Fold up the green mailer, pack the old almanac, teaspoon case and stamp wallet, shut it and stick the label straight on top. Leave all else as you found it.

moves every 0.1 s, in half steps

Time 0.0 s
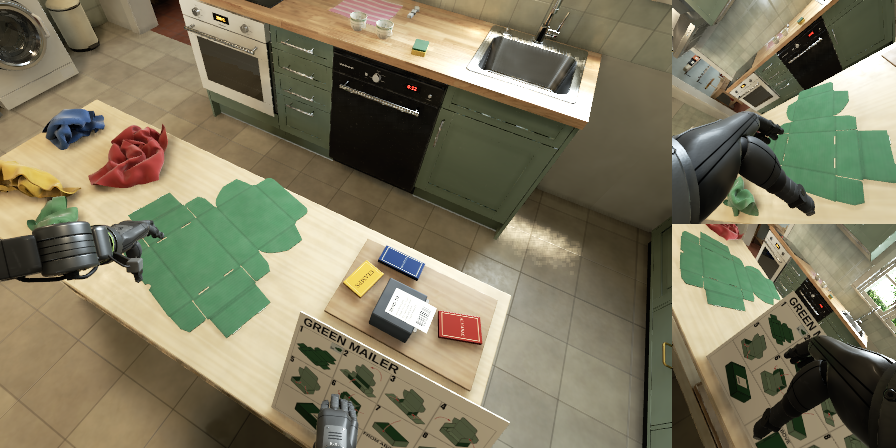C554 R502675262500600501508499600081t513490603i518589604m503590605r489590602l476588586e509665173 L412654337500600500492500400081t513510603i518411604m503410605r489410602l476412586e342605279

R497498499 L496498498
B500499500
B499495499
B497489498
R501500494 B495484498
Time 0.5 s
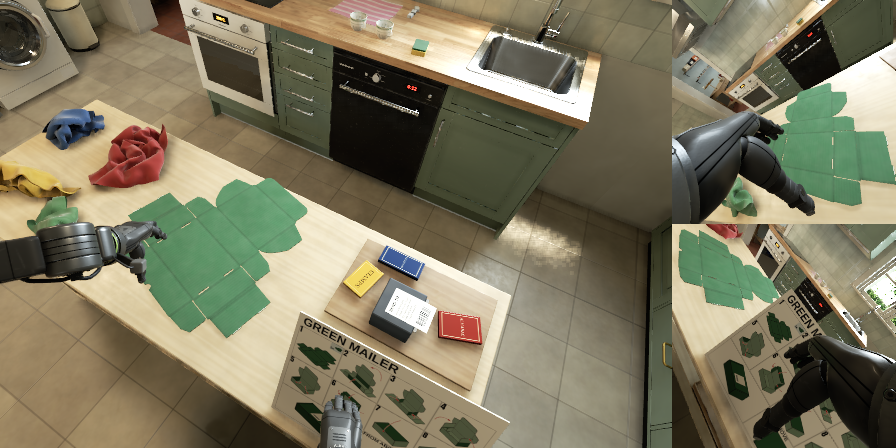C554 R504675261500600500509500600081t513490603i518589604m503590605r489590602l476588586e512665172 L414654336500600500491500400081t513510603i518411604m503410605r489410602l476412586e344605278

L504498495 B494478497
B493473496
B492469495
B490464494
B489459494
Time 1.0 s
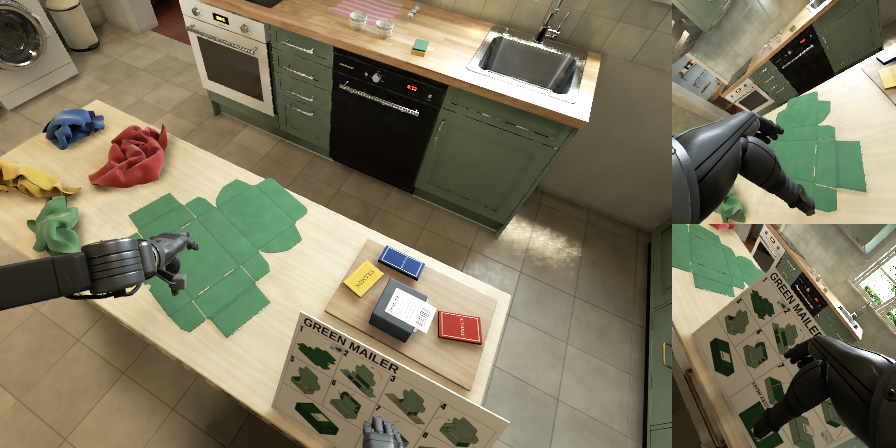C554 R522675253500600500510500599081t513490603i518589604m503590605r489590602l476588586e526665164 L434654329500600500489500401081t513510603i518411604m503410605r489410602l476412586e360605273

B488455494
B487452493
B486448492
B485445491
B484442491
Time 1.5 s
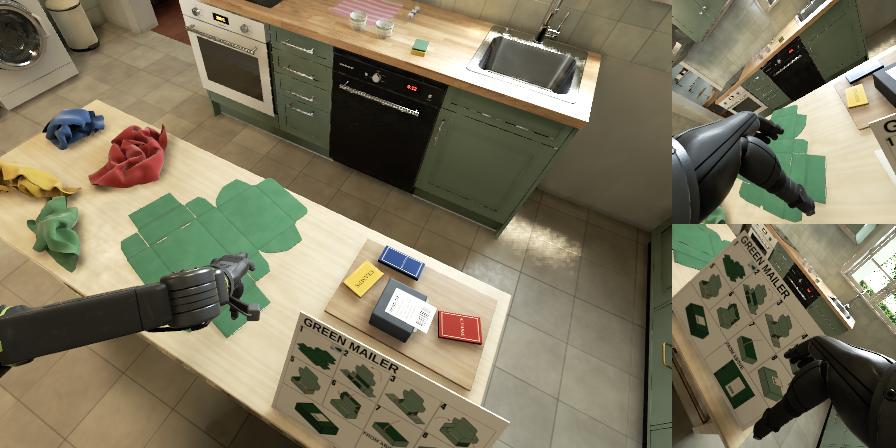C554 R551675239500600500513500599081t513490603i518589604m503590605r489590602l476588586e551665151 L465654318500600500487500401081t513510603i518411604m503410605r489410602l476412586e388605265

R499498498 B483440491
B483438491
B483436490
B483435490
B482434490
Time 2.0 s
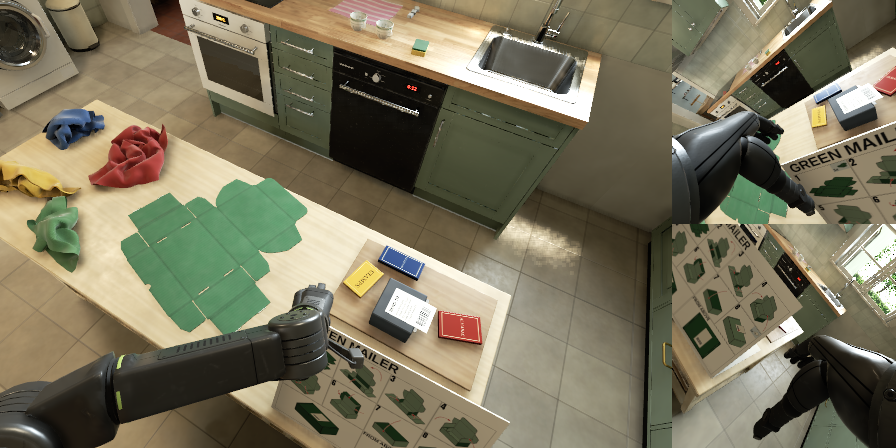C554 R582675222500600501516500599081t513490603i518589604m503590605r489590602l476588586e582665133 L499654304500600500483500401081t513510603i518411604m503410605r489410602l476412586e424605252

B482434490
B482435490
B482436490
B483436490
B483438491
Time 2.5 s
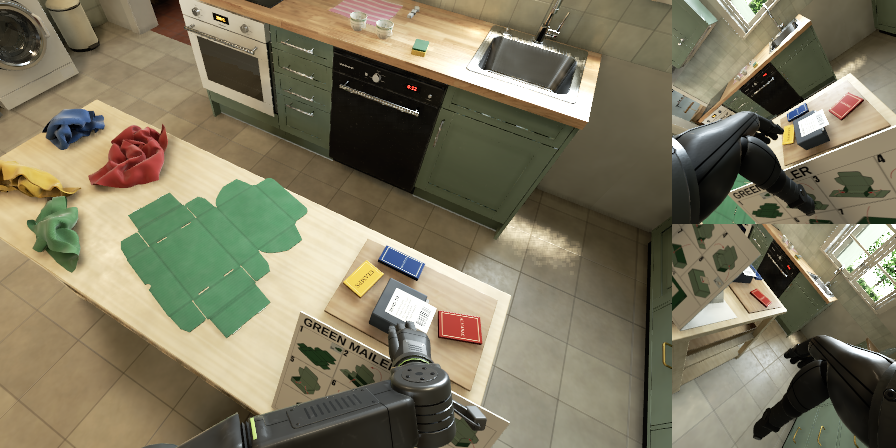C554 R620675200500600501520499598081t513490603i518589604m503590605r489590602l476588586e614665113 L540654285500600500479500402081t513510603i518411604m503410605r489410602l476412586e460605238

B484440491
B484442491
B485445492
B486449493
B487452493
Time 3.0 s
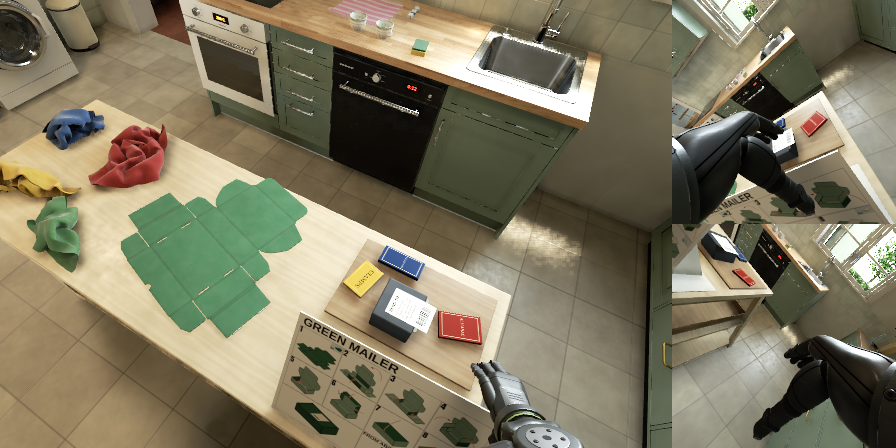C554 R649675182500600501523500597081t513490603i518589604m503590605r489590602l476588586e640665095 L572654270500600500476500403081t513510603i518411604m503410605r489410602l476412586e490605225

B488456493
B489460494
B491465495
B492470495
B493475496
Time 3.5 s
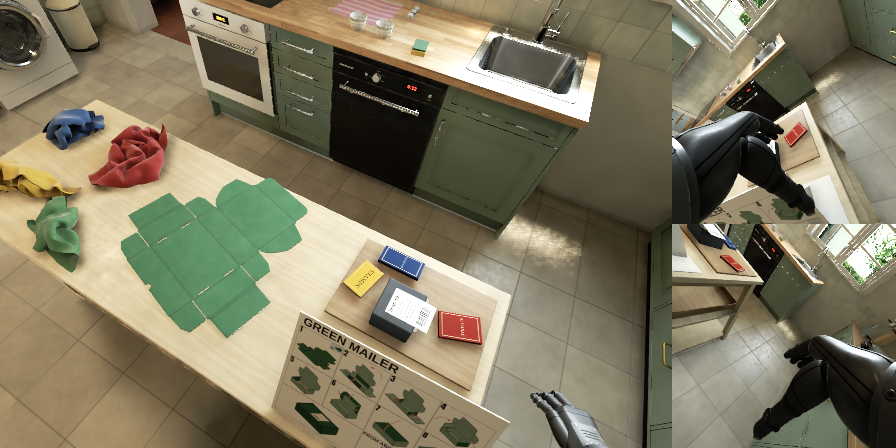C554 R668675170500600501526500597081t513490603i518589604m503590605r489590602l476588586e658665082 L592654259500600500474500403081t513510603i518411604m503410605r489410602l476412586e511605215

B495479497
B496484498
B497490498
hold
B501497502
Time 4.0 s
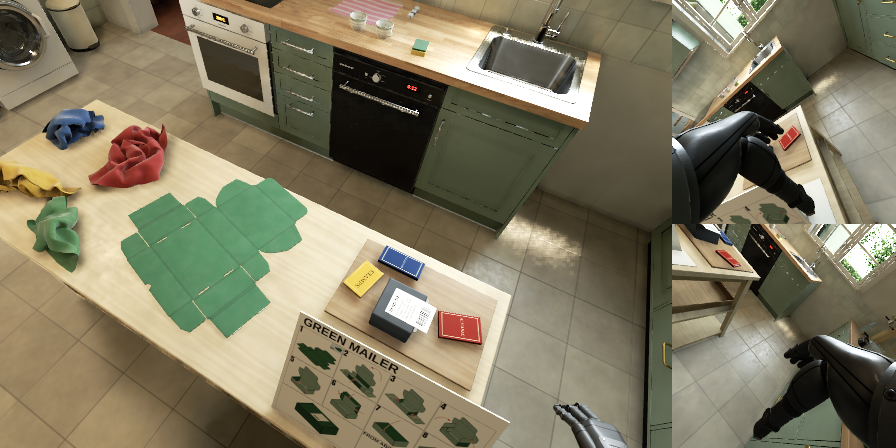C554 R674675166499600501526500597081t513490603i518589604m503590605r489590602l476588586e664665077 L599654255500600500474500404081t513510603i518411604m503410605r489410602l476412586e518605211

B502493507
B504488514
L507500496 B506482520
B508477525
B510471531
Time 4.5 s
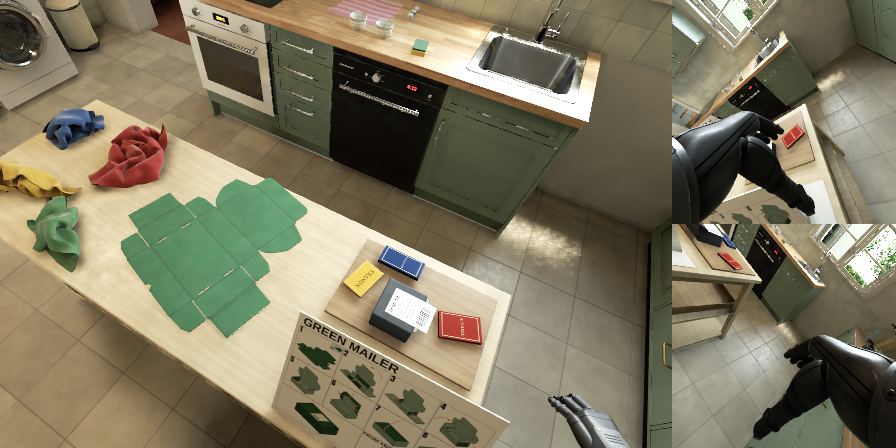C554 R678675174500600501521500598081t513490603i518589604m503590605r489590602l476588586e675665084 L598654259500600500479500402081t513510603i518411604m503410605r489410602l476412586e522605210

B512466536
B513462542
B515458546
B517453551
B519450555
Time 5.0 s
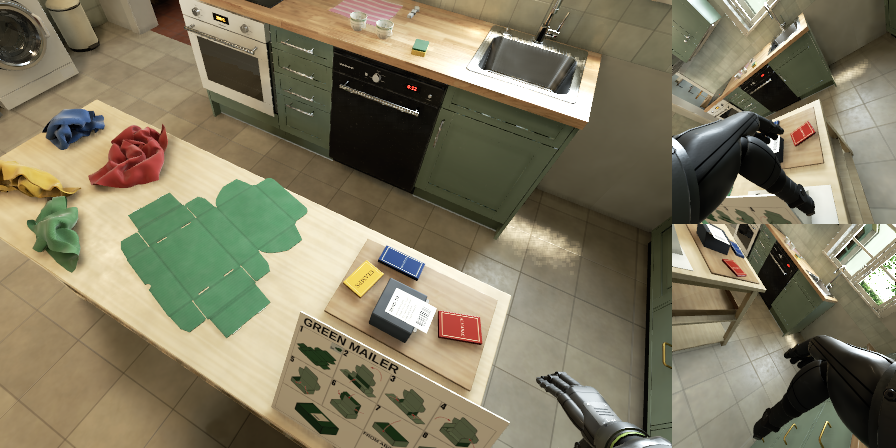C554 R692675199500600501502499600081t513490603i518589604m503590605r489590602l476588586e702665107 L598654268500600500497500400081t513510603i518411604m503410605r489410602l476412586e530605207

B520447559
B521444562
B522441565
B523439567
B524437568
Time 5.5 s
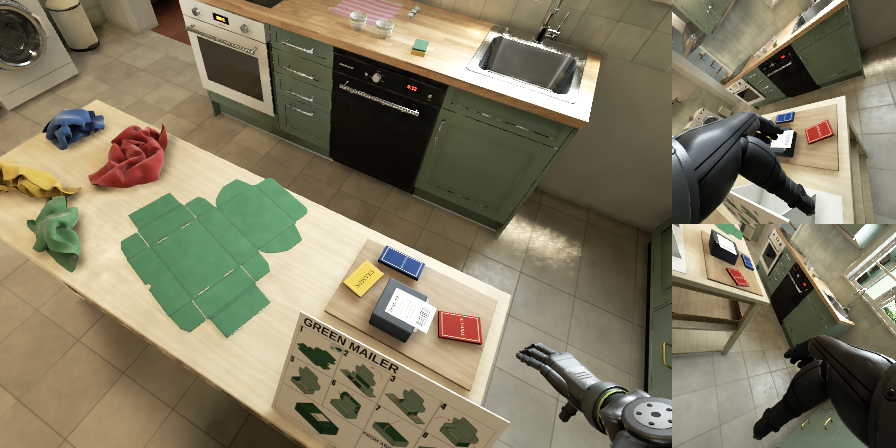C554 R703675236499600500478500598081t513490603i518589604m503590605r489590602l476588586e733665148 L595654281500600500521500402081t513510603i518411604m503410605r489410602l476412586e543605205

B525437569
B525436570
B525436571
B524437570
B524438569
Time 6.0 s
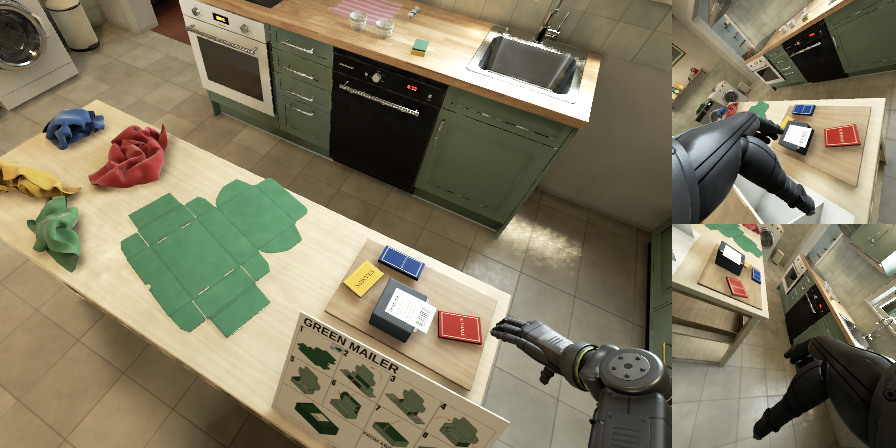C554 R704675274499600500456500590081t513490603i518589604m503590605r489590602l476588586e756665201 L589654292500600500544500410081t513510603i518411604m503410605r489410602l476412586e558605206

B523439568
B523440566
B522443563
B520445559
B519449556
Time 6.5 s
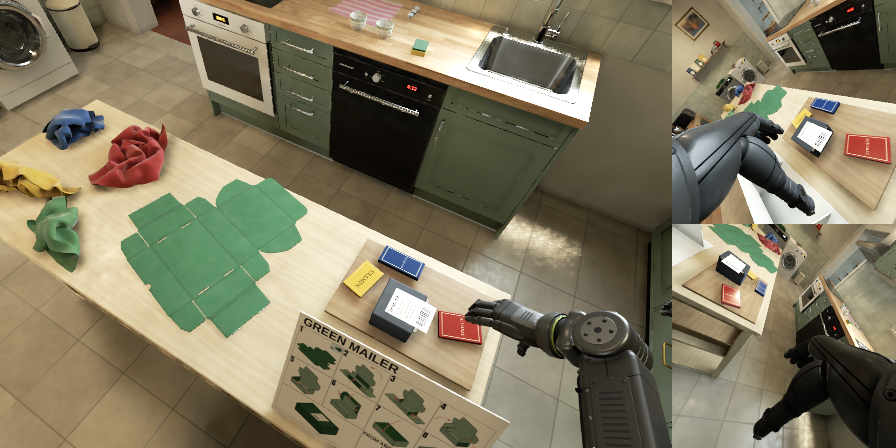C554 R695675316499600500434500575081t513490603i518589604m503590605r489590602l476588586e764665254 L579654303500600500566500425081t513510603i518411604m503410605r489410602l476412586e571605211

B518452552
B516456548
B514460543
B512465538
B510470533
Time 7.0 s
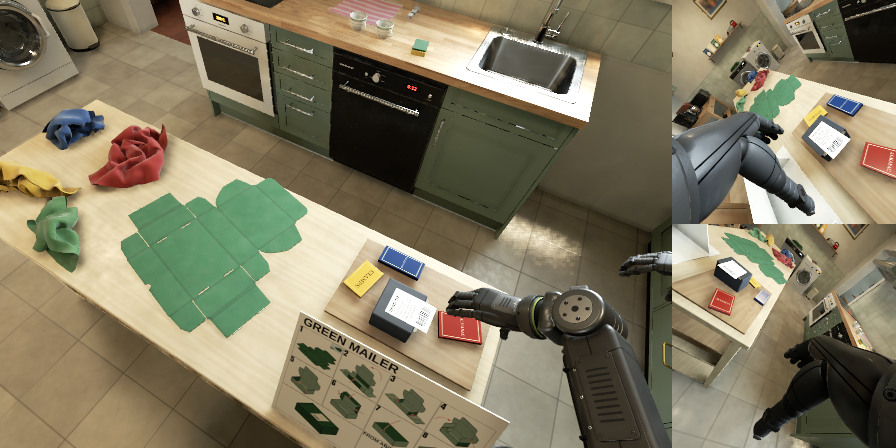C554 R684675340499600500423500563081t513490603i518589604m503590605r489590602l476588586e762665292 L572654308500600500577500437081t513510603i518411604m503410605r489410602l476412586e579605216

B509475528
B507480522
B505486515
B503492509
hold
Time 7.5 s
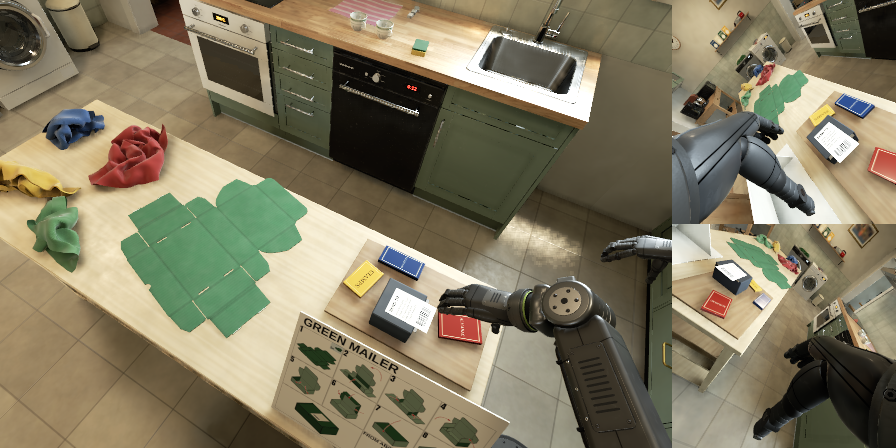C554 R679675348499600500419500558081t513490603i518589604m503590605r489590602l476588586e759665308 L569654310500600500581500442081t513510603i518411604m503410605r489410602l476412586e582605219

hold
hold
hold
hold
hold
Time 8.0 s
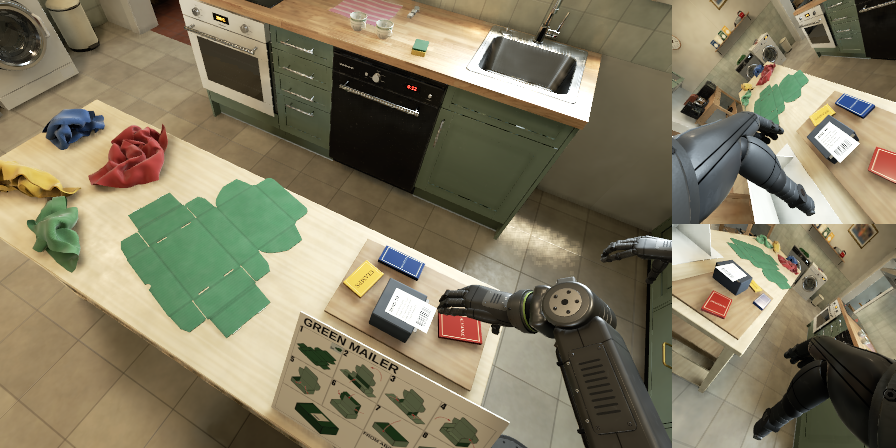C554 R679675348499600500419500558081t513490603i518589604m503590605r489590602l476588586e759665308 L569654309500600500581500442081t513510603i518411604m503410605r489410602l476412586e582605219

B500498502
B499494505
B499489508
B498485511
B498481514
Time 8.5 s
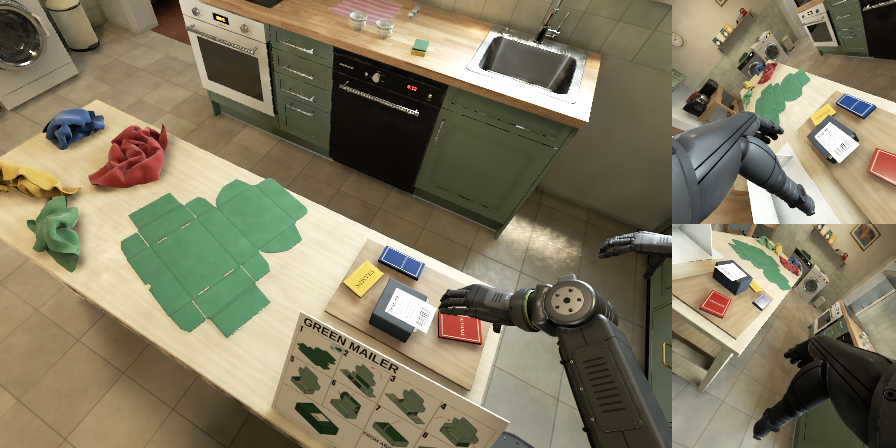C554 R679675352499600500417500556081t513490603i518589604m503590605r489590602l476588586e760665313 L570654310500600500583500444081t513510603i518411604m503410605r489410602l476412586e585605220

B497477518
B497473521
B497470524
B497466526
B496462529
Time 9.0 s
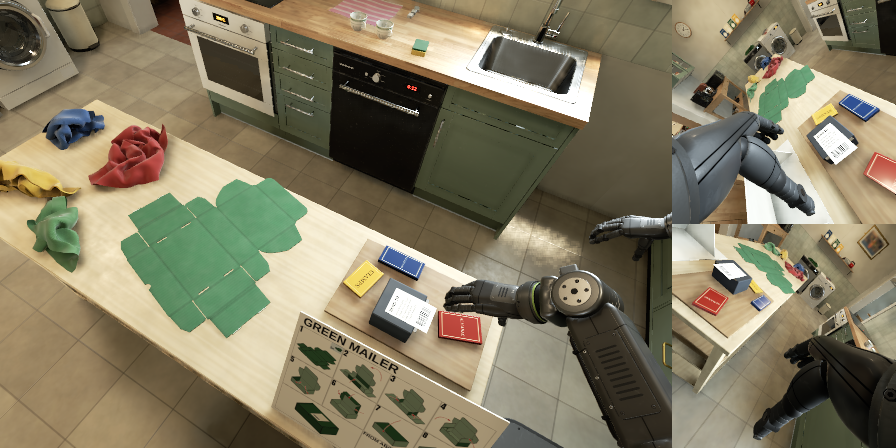C554 R677675364499600500413500549081t513490603i518589604m503590605r489590602l476588586e762665331 L572654313500600500587500451081t513510603i518411604m503410605r489410602l476412586e595605224

B496458532
B496455535
B496453537
B495450539
B495447541
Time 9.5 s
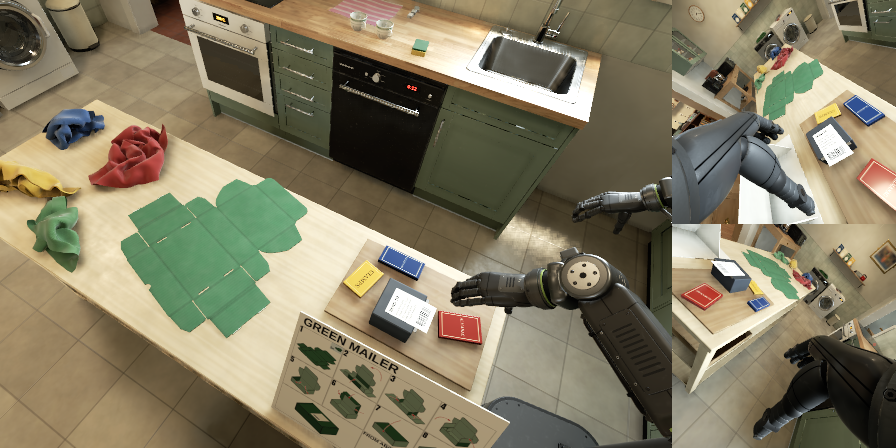C554 R673675382499600500407500536081t513490603i518589604m503590605r489590602l476588586e762665360 L576654317500600500593500464081t513510603i518411604m503410605r489410602l476412586e610605232

B495444543
B495441545
B495439547
B495438548
B495437549
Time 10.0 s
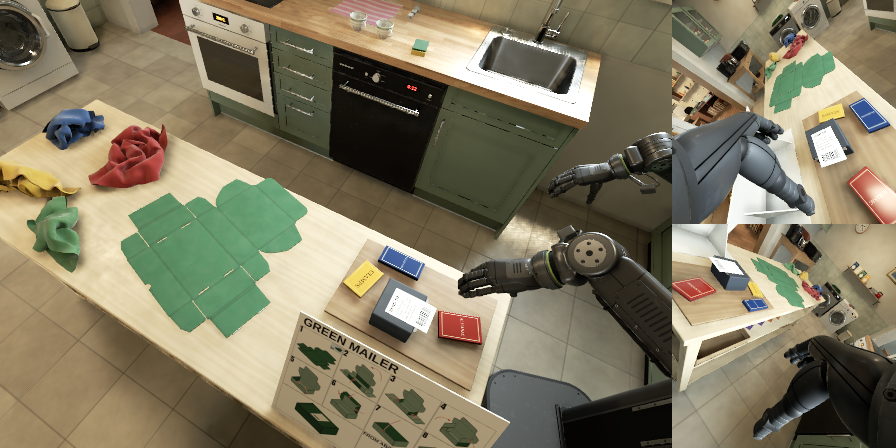C554 R665675405499600500402500520081t513490603i518589604m503590605r489590602l476588586e756665398 L581654324500600500598500480081t513510603i518411604m503410605r489410602l476412586e628605246

B495435550
B495434551
B495433552
B495433552
B494432552
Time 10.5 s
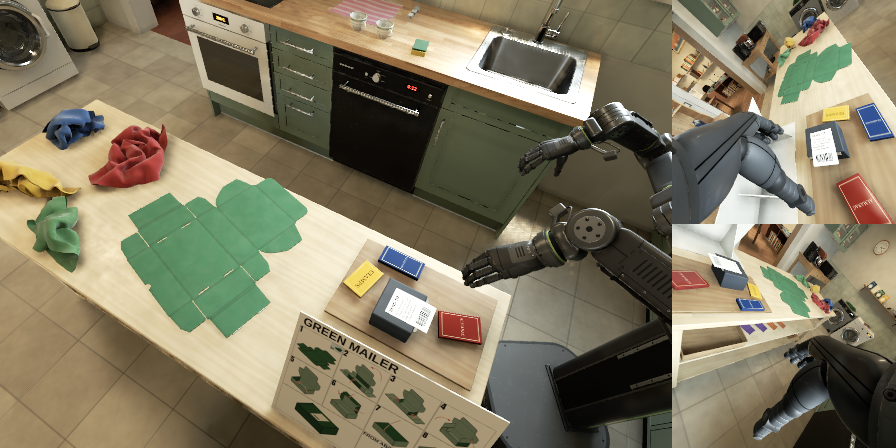C554 R651675428500600499400500500081t513490603i518589604m503590605r489590602l476588586e741665438 L584654332500600500600500500081t513510603i518411604m503410605r489410602l476412586e645605264

B494432552
B495432552
B495433552
B495434552
B495435551
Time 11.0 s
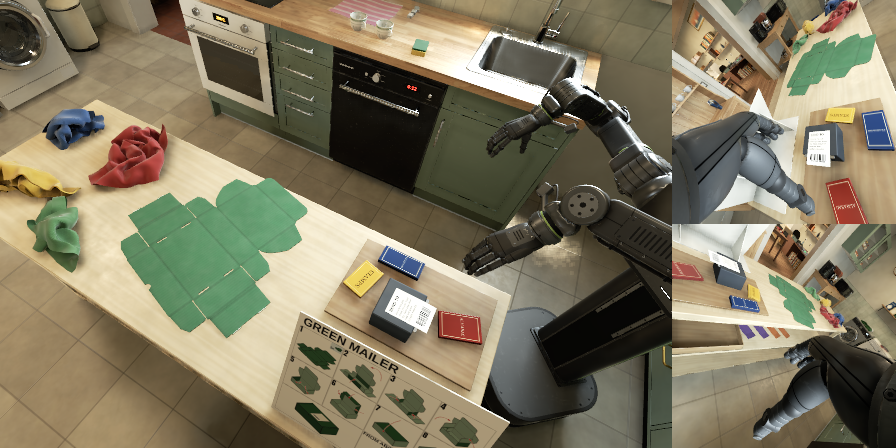C554 R633675447500600499402500481081t513490603i518589604m503590605r489590602l476588586e719665475 L585654340500600500598500519081t513510603i518411604m503410605r489410602l476412586e659605286

B495436549
B495438548
B495439547
B495441545
B495444543
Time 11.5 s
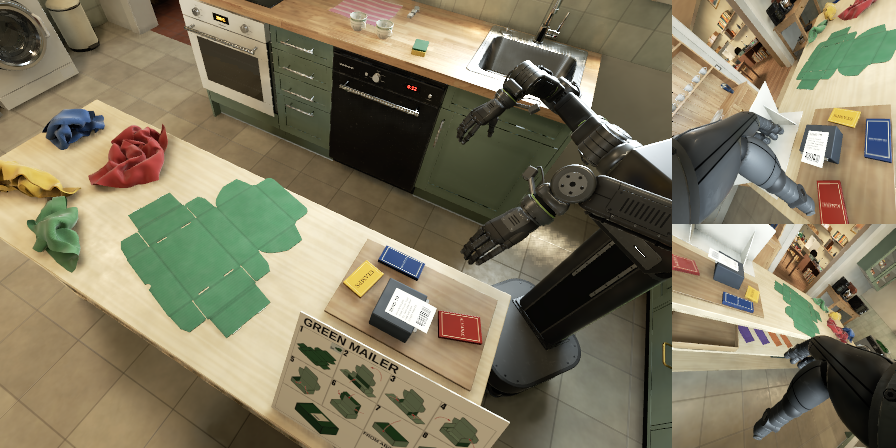C554 R613675462500600499407500464081t513490603i518589604m503590605r489590602l476588586e693665505 L585654349500600500593500536081t513510603i518411604m503410605r489410602l476412586e668605308

B495446542
B495449540
B496452537
L503498498 B496455535
B496457533
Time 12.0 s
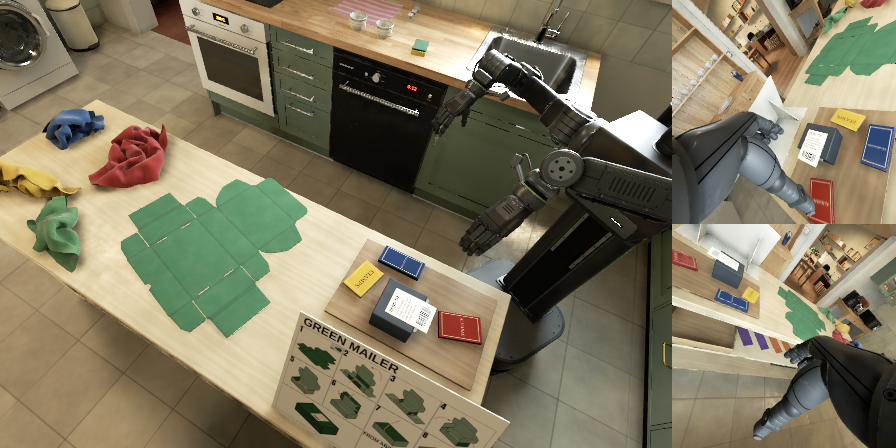C554 R597675470500600499412500452081t513490603i518589604m503590605r489590602l476588586e667665525 L584654354500600500588500548081t513510603i518411604m503410605r489410602l476412586e671605327

B496461530
B496465527
B497469524
B497472521
B497476518
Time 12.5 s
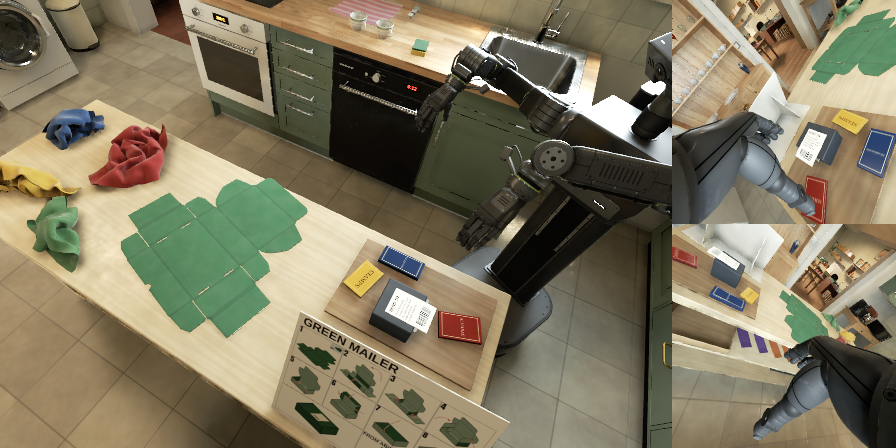C554 R584675475500600499417500444081t513490603i518589604m503590605r489590602l476588586e649665537 L583654358500600500583500556081t513510603i518411604m503410605r489410602l476412586e673605340

B498480516
B499485512
B499489509
B499493506
hold
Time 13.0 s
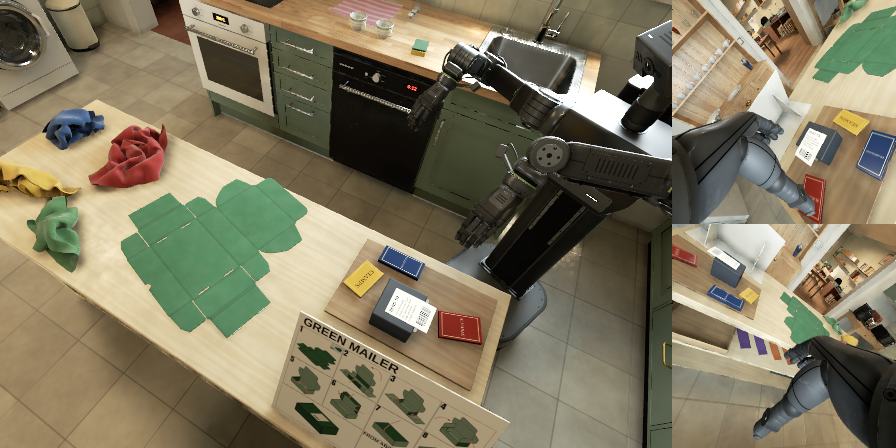C554 R579675477500600499420500440081t513490603i518589604m503590605r489590602l476588586e641665541 L582654360500600500580500560081t513510603i518411604m503410605r489410602l476412586e673605345

hold
hold
hold
hold
hold
